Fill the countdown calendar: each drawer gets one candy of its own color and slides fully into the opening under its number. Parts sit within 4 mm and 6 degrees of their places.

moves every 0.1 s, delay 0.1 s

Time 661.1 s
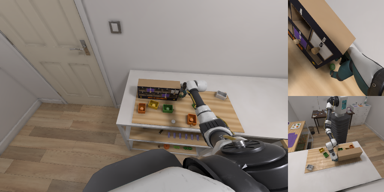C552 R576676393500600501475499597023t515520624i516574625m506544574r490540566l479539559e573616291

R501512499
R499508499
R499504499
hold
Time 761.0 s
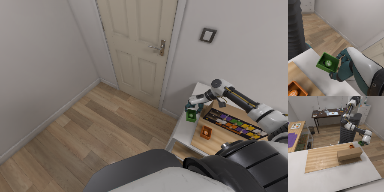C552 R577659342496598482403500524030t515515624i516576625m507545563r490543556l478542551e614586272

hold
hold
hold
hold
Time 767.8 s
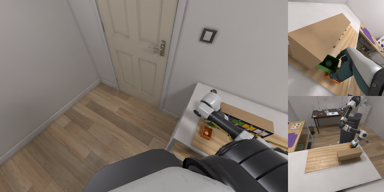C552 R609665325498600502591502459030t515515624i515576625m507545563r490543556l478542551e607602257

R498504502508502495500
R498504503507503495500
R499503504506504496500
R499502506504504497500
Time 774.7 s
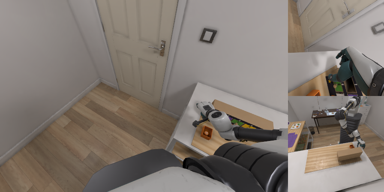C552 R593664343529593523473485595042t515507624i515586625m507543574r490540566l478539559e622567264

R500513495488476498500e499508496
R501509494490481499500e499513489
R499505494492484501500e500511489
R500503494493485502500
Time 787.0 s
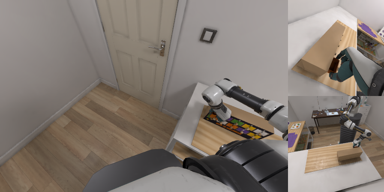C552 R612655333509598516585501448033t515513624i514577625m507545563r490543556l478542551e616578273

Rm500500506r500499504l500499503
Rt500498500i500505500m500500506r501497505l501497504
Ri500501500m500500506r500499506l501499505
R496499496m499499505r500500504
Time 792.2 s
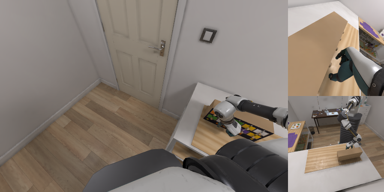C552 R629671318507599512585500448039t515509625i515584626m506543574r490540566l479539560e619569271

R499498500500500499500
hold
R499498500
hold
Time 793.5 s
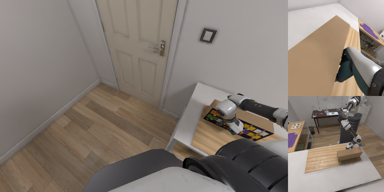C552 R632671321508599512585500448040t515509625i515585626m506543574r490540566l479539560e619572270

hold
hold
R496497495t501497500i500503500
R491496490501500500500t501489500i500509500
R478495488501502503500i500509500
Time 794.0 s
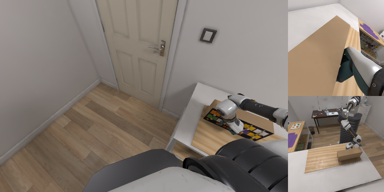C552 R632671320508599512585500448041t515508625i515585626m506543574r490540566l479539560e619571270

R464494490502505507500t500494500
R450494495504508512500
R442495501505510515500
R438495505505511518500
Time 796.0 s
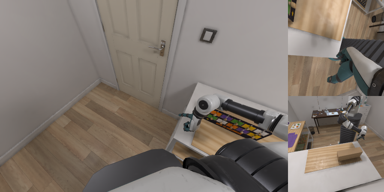C552 R561661324449577538532558425055t515499625i515594626m506543574r490540566l479539560e618577268

hold
hold
hold
hold
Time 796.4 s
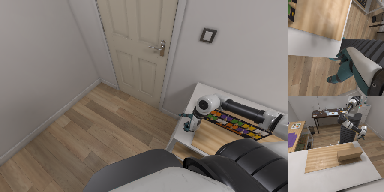C552 R561661324449577538532558425055t515499625i515594626m506543574r490540566l479539560e618577268

hold
hold
hold
hold
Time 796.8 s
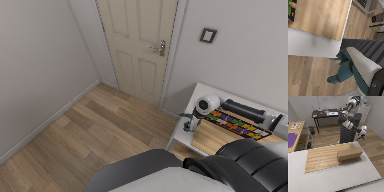C552 R561661324449577538532558425055t515499625i515594626m506543574r490540566l479539560e618577268

done
